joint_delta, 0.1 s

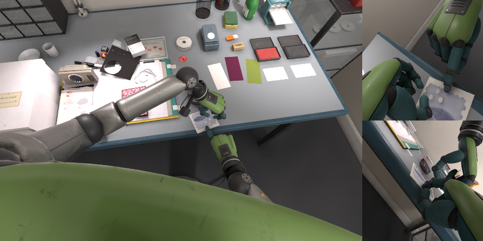R joints -15 31 -45 111 -46 -29 47, 352 -72 -21, 50 2 -87, 71 57 42, 0, tips 32 78 94, 29 110 121, 6 40 64, -10 38 59, -22 37 55. L joints 28 17 -51 90 59 -68 -48, 430 -31 20, 1 -2 -100, 4 100 -2, 5, tips 18 -32 107, 18 -62 108, 6 -44 74, -10 -40 66, -21 -39 59. Camera 107 14 681, 39 9 -92, 23 -97 0

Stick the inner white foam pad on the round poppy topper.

R510502489494518485484500t500500500i502486504m500500500r500500500l501500501 L500500500499500500500501t500501500i500500500m500501501r500500500l501500500
